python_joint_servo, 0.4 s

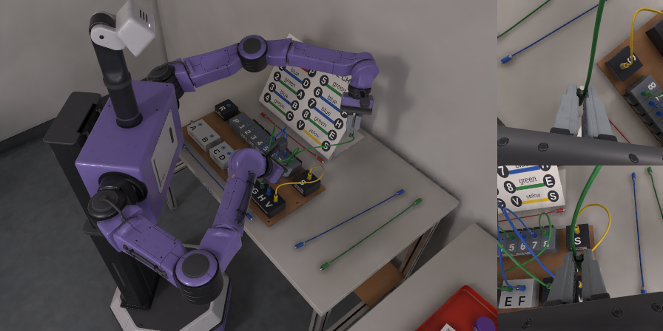R joints 97 36 87 123 46 62 32, 467 53 1042, 46 55 -69, 77 -64 0, 11. L joints 106 26 64 41 102 104 -116, 665 236 1043, -2 -36 -93, -100 7 0, 11. Torso joints 755. Base. Camera 496 -798 2045, -10 64 -76, 99 14 -2
right.servo_j([1.687, 0.635, 1.516, 2.149, 0.798, 1.075, 0.556])
right.gripper.move(0.011)
left.servo_j([1.850, 0.462, 1.121, 0.724, 1.778, 1.811, -2.020])
left.gripper.move(0.011)
torso.move(0.755)
base.move(0.000, 0.000, 0.000)

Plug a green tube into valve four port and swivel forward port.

right.servo_j([1.684, 0.639, 1.515, 2.151, 0.789, 1.070, 0.559])
right.gripper.move(0.000)
left.servo_j([1.847, 0.463, 1.124, 0.719, 1.782, 1.812, -2.019])
left.gripper.move(0.000)
base.move(-0.109, -0.011, 0.203)
